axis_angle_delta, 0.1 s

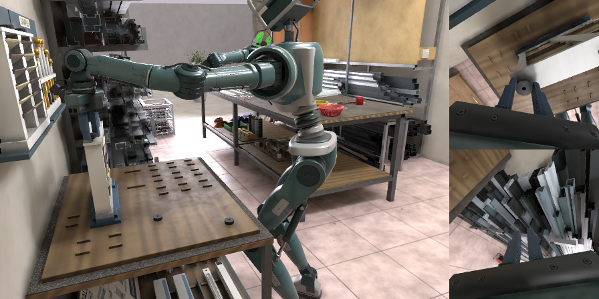R 557 -71 354, 80 17 -57, 56 11 82, 13. L 474 614 302, -1 0 -100, 6 -100 0, 29. Base. Camera -245 1321 532, 37 -88 -30, -92 -38 -3

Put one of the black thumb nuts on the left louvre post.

right position: 0.0 0.0 0.0
left position: 0.0 0.0 -0.5; rotation: 0.00 0.00 -1.00 9.0; gripper: 2.4
base: 0.0 0.0 0.0
